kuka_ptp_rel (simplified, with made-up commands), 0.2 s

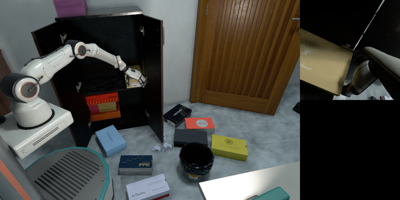R joints -4 74 52 144 -38 -74, 899 -3 530, 14 15 -98, 60 -80 -4, 104, tips 21 3 177, 32 126 179, 3 131 178, -17 131 172, -39 133 153. Torso joints 348. Base. Camera -240 -872 1315, 70 45 -56, 51 -86 -5

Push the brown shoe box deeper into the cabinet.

PTP_REL {A1 1.15, A2 -4.30, A3 7.71, A4 -4.54, A5 3.65, A6 2.37}
GRIP(109.8)
SET_index({index_x 0.3, index_y 1.7, index_z -0.3})
SET_middle({middle_x 2.7, middle_y -0.6, middle_z -0.1})
SET_base({forward 0.4, left 0.0, turn_left 0.04})
